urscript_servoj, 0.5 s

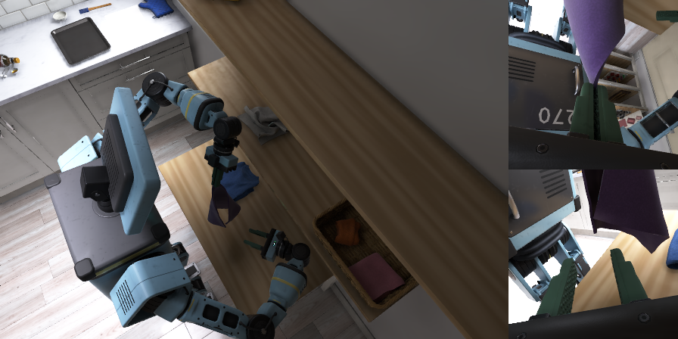R joints 54 48 -62 83 143 -93 -101, 350 -187 1004, -55 82 -17, 83 56 1, 37. L joints 119 19 -95 93 144 -81 85, 320 -22 1219, -49 -32 -81, 29 -94 19, 2. Torso joints 517. Base. Camera 158 -553 2236, 26 43 -87, 85 -53 -1
servoj([0.9458, 0.8432, -1.0793, 1.4454, 2.5014, -1.6172, -1.7564]) # right
rq_move(168) # right
servoj([2.0734, 0.3297, -1.6576, 1.6313, 2.5202, -1.4133, 1.4818]) # left
rq_move(249) # left
set_torso([0.517])
set_base([0.000, 0.000, 0.0000])

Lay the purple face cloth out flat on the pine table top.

servoj([0.9422, 0.8492, -1.1110, 1.5096, 2.5045, -1.5501, -1.7504]) # right
rq_move(175) # right
servoj([2.0751, 0.3301, -1.6566, 1.6323, 2.5203, -1.4143, 1.4815]) # left
rq_move(255) # left
